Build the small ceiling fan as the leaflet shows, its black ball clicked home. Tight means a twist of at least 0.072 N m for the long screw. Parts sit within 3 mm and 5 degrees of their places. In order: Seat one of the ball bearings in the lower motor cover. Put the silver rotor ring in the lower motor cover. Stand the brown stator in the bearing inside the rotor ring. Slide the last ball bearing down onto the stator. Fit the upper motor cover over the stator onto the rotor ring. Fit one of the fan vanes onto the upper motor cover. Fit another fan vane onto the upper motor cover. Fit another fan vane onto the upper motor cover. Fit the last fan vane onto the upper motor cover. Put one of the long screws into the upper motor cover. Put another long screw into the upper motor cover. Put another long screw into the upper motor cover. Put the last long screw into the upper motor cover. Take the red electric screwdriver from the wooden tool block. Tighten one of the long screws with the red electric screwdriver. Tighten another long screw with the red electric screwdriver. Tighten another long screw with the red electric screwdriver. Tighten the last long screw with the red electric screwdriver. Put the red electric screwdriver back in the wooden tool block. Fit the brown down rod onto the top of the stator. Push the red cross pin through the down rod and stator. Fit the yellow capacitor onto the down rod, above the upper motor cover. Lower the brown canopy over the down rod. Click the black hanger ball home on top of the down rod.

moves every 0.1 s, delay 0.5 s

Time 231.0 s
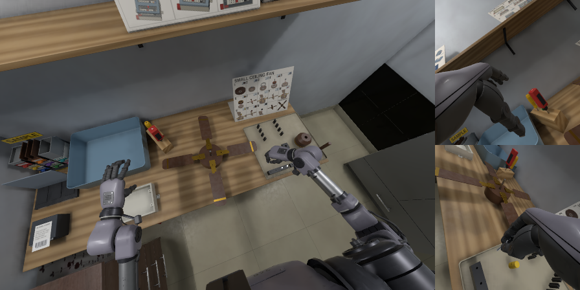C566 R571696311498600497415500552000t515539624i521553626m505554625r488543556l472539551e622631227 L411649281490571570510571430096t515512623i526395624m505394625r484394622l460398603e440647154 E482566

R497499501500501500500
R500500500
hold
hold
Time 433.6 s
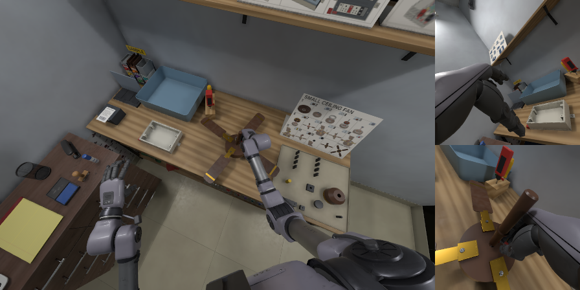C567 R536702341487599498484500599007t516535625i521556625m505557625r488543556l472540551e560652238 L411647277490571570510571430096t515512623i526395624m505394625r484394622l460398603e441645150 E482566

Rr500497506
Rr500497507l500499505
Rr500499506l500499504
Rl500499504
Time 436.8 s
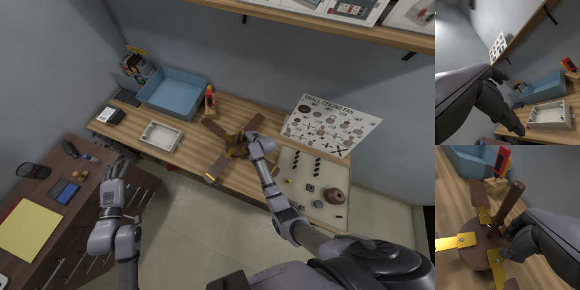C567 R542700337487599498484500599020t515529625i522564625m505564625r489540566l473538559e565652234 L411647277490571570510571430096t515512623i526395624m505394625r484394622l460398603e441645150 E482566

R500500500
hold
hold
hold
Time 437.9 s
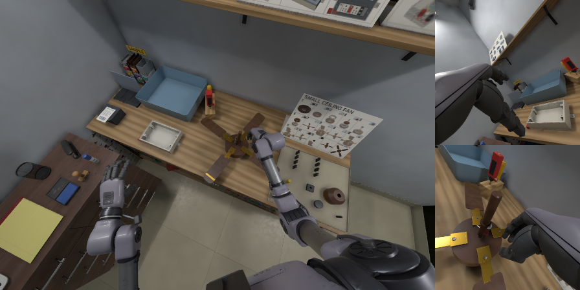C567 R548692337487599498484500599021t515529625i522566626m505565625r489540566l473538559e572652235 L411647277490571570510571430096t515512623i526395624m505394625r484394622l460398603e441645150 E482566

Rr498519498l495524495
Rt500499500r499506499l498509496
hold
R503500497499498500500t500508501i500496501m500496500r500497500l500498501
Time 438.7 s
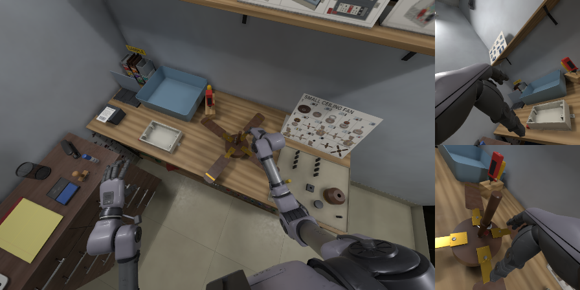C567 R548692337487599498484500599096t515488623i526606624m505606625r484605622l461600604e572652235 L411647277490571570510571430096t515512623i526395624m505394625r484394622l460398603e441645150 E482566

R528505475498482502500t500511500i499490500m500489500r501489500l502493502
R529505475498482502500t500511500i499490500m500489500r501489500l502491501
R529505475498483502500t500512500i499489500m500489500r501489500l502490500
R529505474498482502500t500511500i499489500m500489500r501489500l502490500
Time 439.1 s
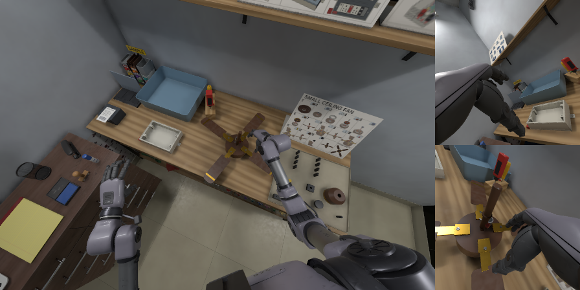C567 R553693333487599495473501596082t515500624i525597626m505597625r485597622l462593607e579651233 L411647277490571570510571430096t515512623i526395624m505394625r484394622l460398603e441645150 E482566

R529505475499482502500t500508500i499489500m500489500r501489500l502490500
R529505475499482502500t500502500i500495500m500495500r500495500l501495500
R529505475498482502500t500502500i500495500m500496500r500496500l501496500
R529505475498482502500m500499500
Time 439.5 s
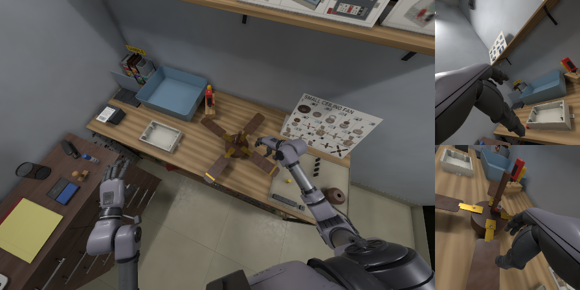C567 R564695322487599490449502586055t515514624i524584626m505583625r486583622l464583610e601644229 L411647277490571570510571430096t515512623i526395624m505394625r484394622l460398603e441645150 E482566

R528505475498483502500t500499500i500498500
R528505474498482501500t500501500i500498500
R528505475498482501500i500499500m500499500
R528506475498483502500
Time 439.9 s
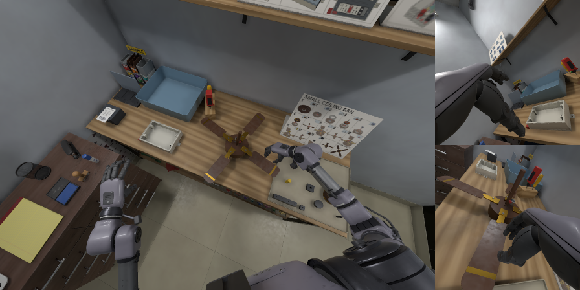C567 R577698311488598485428502569036t515522624i523573626m505572625r487572622l467573609e621631227 L411647277490571570510571430096t515512623i526395624m505394625r484394622l460398603e441645150 E482566

R529507475498482502500
R528510475498482501500
R526513476498483501500
R521517481498487501500
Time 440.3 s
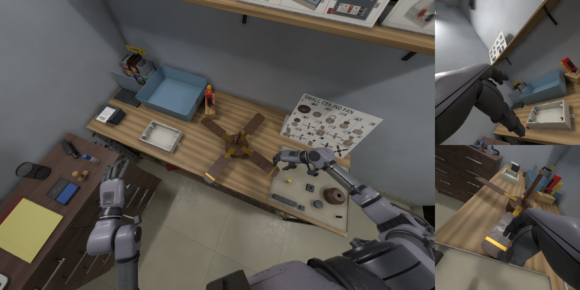C567 R589700300491598480412502548033t515522624i523570626m505571625r487571622l467572610e632618229 L411647277490571570510571430096t515512623i526395624m505394625r484394622l460398603e441645150 E482566

R513519489499492500500
R506516494499496500500
R501508498
hold
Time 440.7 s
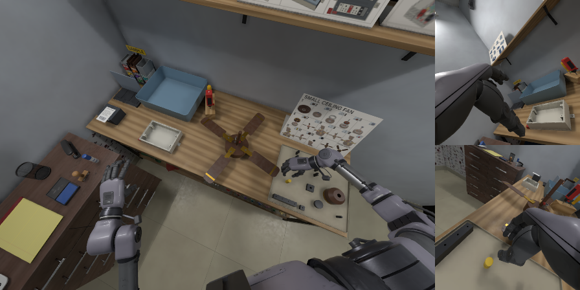C567 R601703289495597476403501523032t515523624i523570626m505570625r487571622l467571610e635613231 L411647277490571570510571430096t515512623i526395624m505394625r484394622l460398603e441645150 E482566

hold
hold
R500508500
R500515500
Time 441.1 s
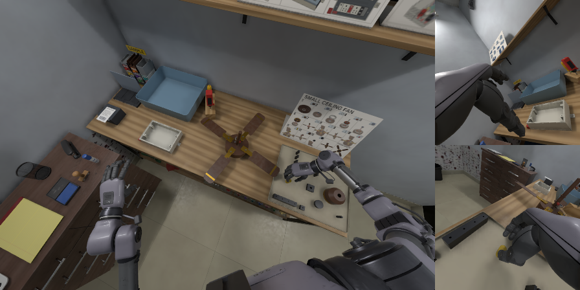C567 R606710284496596474401499513032t515523624i523570626m505570625r487571622l467571610e631618231 L411647277490571570510571430096t515512623i526395624m505394625r484394622l460398603e441645150 E482566

R499518500
R500516500
R500509500
hold
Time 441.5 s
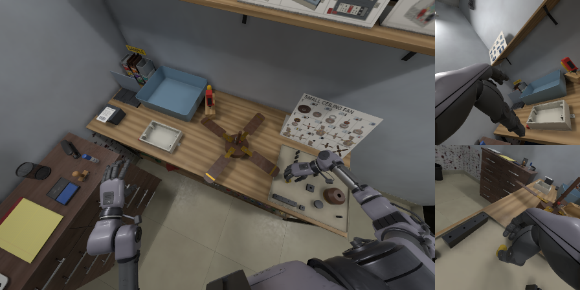C567 R606711284497596474401500513032t515523624i523570626m505570625r487571622l467571610e630619231 L411647277490571570510571430096t515512623i526395624m505394625r484394622l460398603e441645150 E482566

hold
hold
hold
Rt500503500i500496500m500497500r500496500l501497500
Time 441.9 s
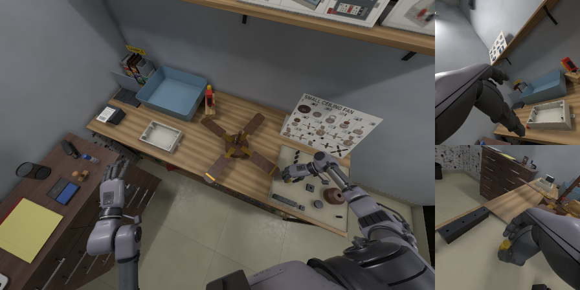C567 R606718284496596474401500513032t515523624i523570626m505570625r487571622l467571610e625626232 L411647277490571570510571430096t515512623i526395624m505394625r484394622l460398603e441645150 E482566

Rt500505500i499494500m500495500r501494500l501495500
Rr501494500l501495500
Rt500504500i499494500m500495500r501494499l501495500
Rt500504500i499494500m500495500r501494499l501495500
Rt500504500i499494500m500495500r501494500l501494500
Rt500504500i499494500m500495500l501494500
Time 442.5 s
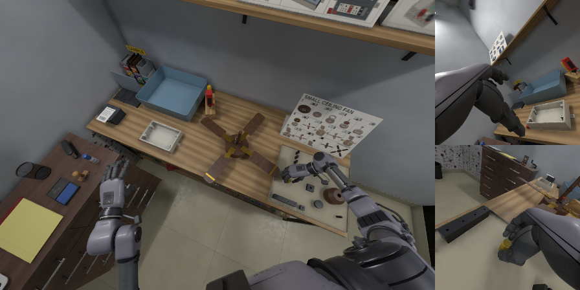C567 R606718284497596474401500513029t515525624i522568626m505569625r487569622l467570610e624626232 L411647277490571570510571430096t515512623i526395624m505394625r484394622l460398603e441645150 E482566

Rt499500500i500497500m500495500r500495500l501494500
Rt500504499i500497499m500500499r500495500l501495500
Rt500509497i500496498m500500499
Rt501514496i500494498m500499499
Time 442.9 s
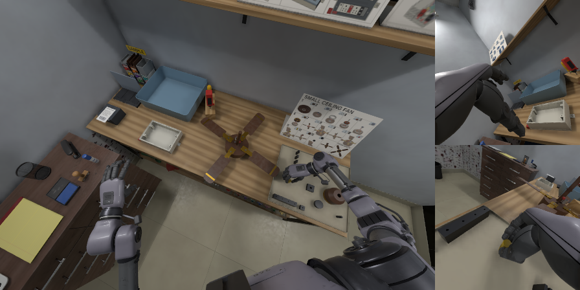C567 R606718284497596474401500513017t515530624i522560626m505563625r488561621l469563610e624626232 L411647277490571570510571430096t515512623i526395624m505394625r484394622l460398603e441645150 E482566

Rm500497499
Rt502509498m500496499l500499500
Rt501506499
Ri500494498
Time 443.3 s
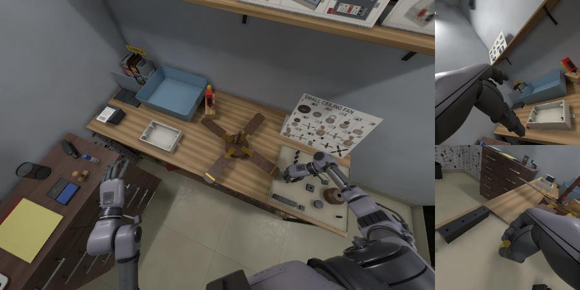C567 R606718284497596474401500513015t515530625i521558626m505561625r489555622l470557610e624626232 L411647277490571570510571430096t515512623i526395624m505394625r484394622l460398603e441645150 E482566

Rt501507498
Rt501508498i500496498m500497499
R501494501
R501482501
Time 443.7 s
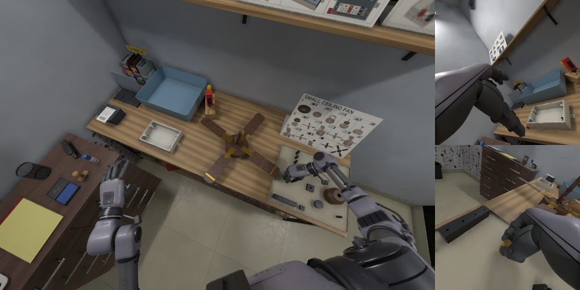C567 R606718284497596474401500513013t515532624i521558626m505562625r489554622l470555610e624626232 L411647277490571570510571430096t515512623i526395624m505394625r484394622l460398603e441645150 E482566

R498470506501500499500
R492461513502500497500
R486458521503501496500t502509497i500496499m500496498
R482459527503502496500t502510497
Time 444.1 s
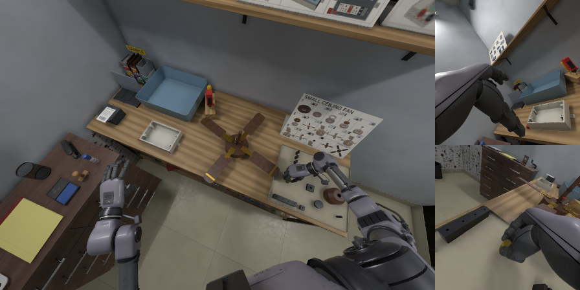C567 R606718284496596474401500513013t515531624i521558625m505561625r489554622l470555610e624626232 L411647277490571570510571430096t515512623i526395624m505394625r484394622l460398603e441645150 E482566

R481460531504503496500t501511497i500495499m500495498
R480459533505503495500t501510497
R480461532504502495500
R480463533503502496500t501508498
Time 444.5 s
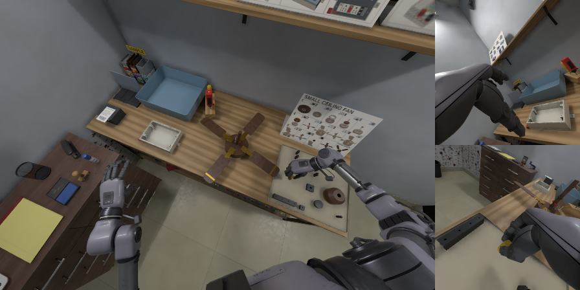C567 R604704288500597476401503513012t515532624i521557625m505561626r489554622l470555610e632616231 L411647277490571570510571430096t515512623i526395624m505394625r484394622l460398603e441645150 E482566

R478465536502503498500t500507498i500496498m500496498
R476469539501505500500t500506498
R475476542499506504500t500507498i500497499
R474482544496506507500t501509498
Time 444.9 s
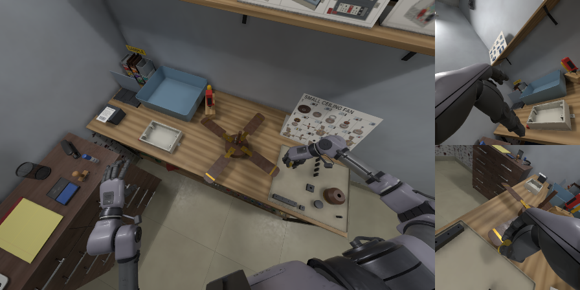C567 R596686302507598482402510517011t516533624i521557626m505562625r489554622l470555610e638606237 L411647277490571570510571430096t515512623i526395624m505394625r484394622l460398603e441645150 E482566

R473489545494506509500t501510497i500496499m500495498
R471495547492507512500t501510497
R472500546491508514500i500495498
R474502544491508514500
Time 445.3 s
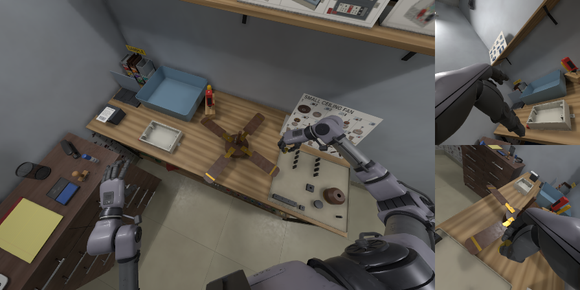C567 R586672318507598484403511523012t515532624i521556625m505561625r489554622l470555610e632612244 L411647277490571570510571430096t515512623i526395624m505394625r484394622l460398603e441645150 E482566

R476502538492506512500
R480503529494505509500
R484504524495504507500
R483506520496503506500
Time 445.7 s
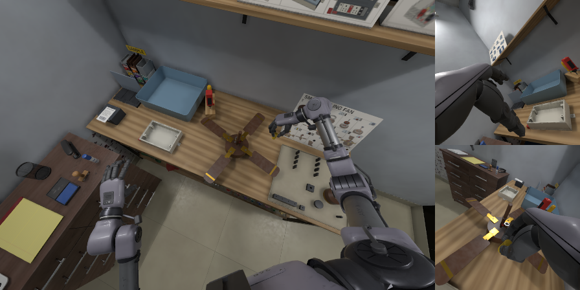C567 R574668337489596473405498532011t515533624i521557625m505562625r489554622l470555610e610626262 L411647277489571570510571430096t515512623i526395624m505394625r484394622l460398603e442645150 E482566

R471514511500502501500
R460526499503500496500
R456535488506499492500
R457534486508498490500
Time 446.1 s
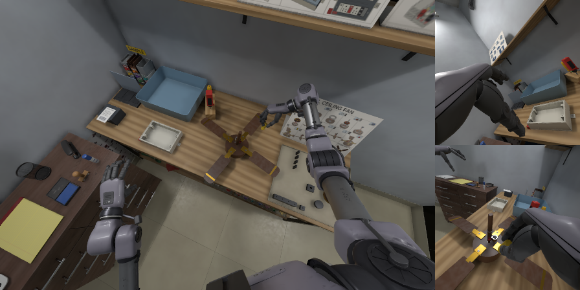C567 R564669352470589464410487542011t515533624i521557625m505562625r489554622l470555610e591621281 L411647277490571570510571430096t515512623i526395624m505394625r484394622l460398603e442645150 E482566

R459533484509498489500t501508498i500496499
R462531484509498489500t501506498i500498499
R470525486507498491500
R478518490505498494500i500497499
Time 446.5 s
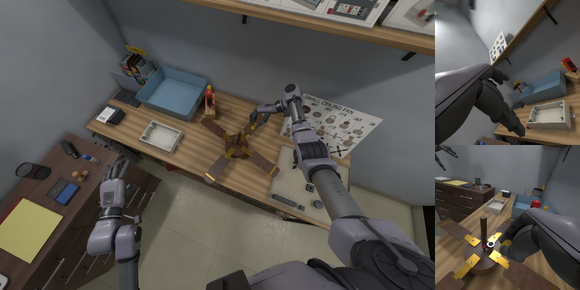C567 R550676354470589464410487543011t515533624i521557625m505562625r489554622l470555610e579618287 L411647277490571570510571430096t515512623i526395624m505394625r484394622l460398603e441645150 E482566

R489509496503499497500t500507498
hold
hold
hold
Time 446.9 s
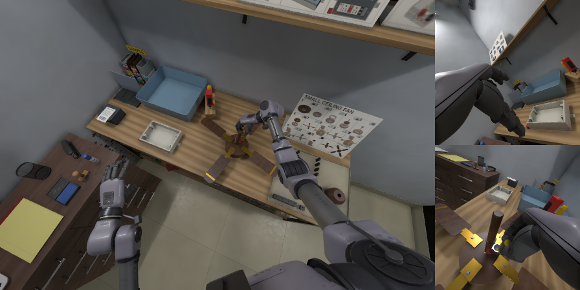C567 R533690348486596476408496539012t516532624i521557625m505561625r489554622l470555610e569633275 L411647277490571570510571430096t515512623i526395624m505394625r484394622l460398603e441645150 E482566

Rt501508498
hold
hold
Rt501509498i500497499
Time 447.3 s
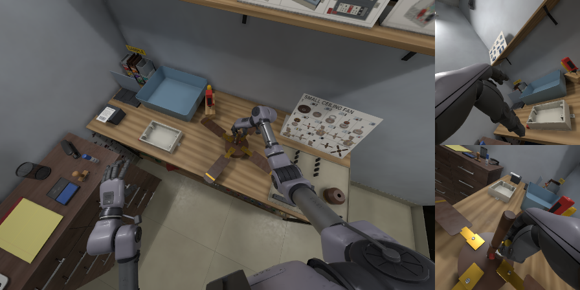C567 R530694347490597479407499537012t515532624i521557625m505561625r489554622l470555610e564636271 L411647277490571570510571430096t515512623i526395624m505394625r484394622l460398603e441645150 E482566

hold
hold
R500500499502500500500i500496499m500494498
R500500498503500499500t501510497
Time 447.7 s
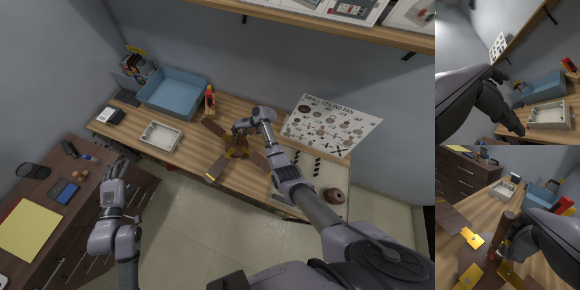C567 R530694347490597479407499537012t515532624i521557625m505561625r489554622l470555610e564636271 L411647277490571570510571430096t515512623i526395624m505394625r484394622l460398603e441645150 E482566

R500501498504500499500
R499501499504500500500
R500501499504500500500
R500501498504500499500
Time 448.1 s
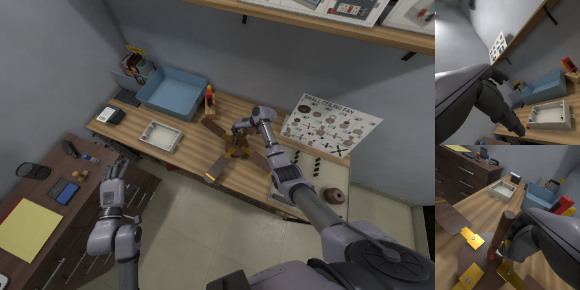C567 R530694347490597479407498537012t515532624i521557625m505561625r489554622l470555610e564636271 L411647277490571570510571430096t515512623i526395624m505394625r484394622l460398603e441645150 E482566

R500501498503500499500
R500501499503500500500
hold
hold
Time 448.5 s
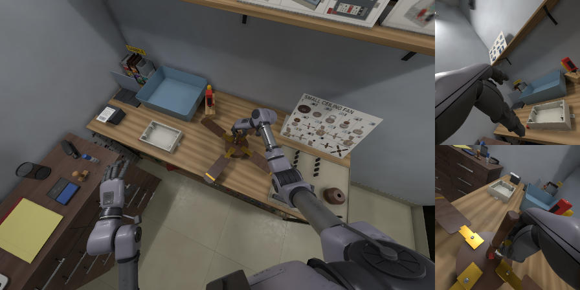C567 R530694346491598485407497537011t515533624i521557625m505561625r489554622l470555610e565639268 L411647277490571570510571430096t515512623i526395624m505394625r484394622l460398603e441645150 E482566

hold
hold
R500500499500501500500
R500500499501501500500
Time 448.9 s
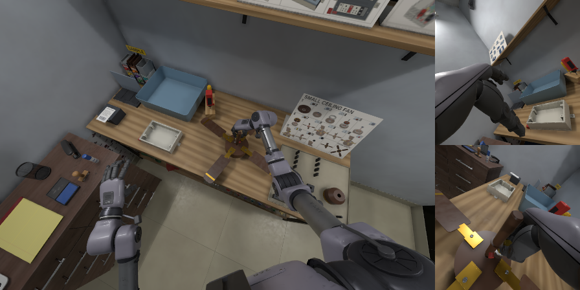C567 R530694346491599490407496537011t515533624i521557625m505561625r489554622l470555610e565640265 L411647277490571570510571430096t515512623i526395624m505394625r484394622l460398603e441645150 E482566

R500502499
R500504500
R500506500
R500505501
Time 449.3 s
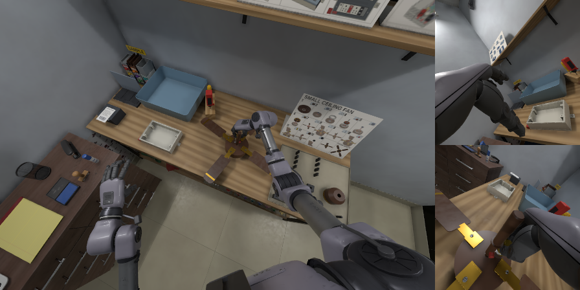C567 R530694346491599490407496537011t515533624i521557625m505561625r489554622l470555610e566641265 L411647277490571570510571430096t515512623i526395624m505394625r484394622l460398603e441645150 E482566

R500503500
R500501500t502509498m500493497
hold
hold
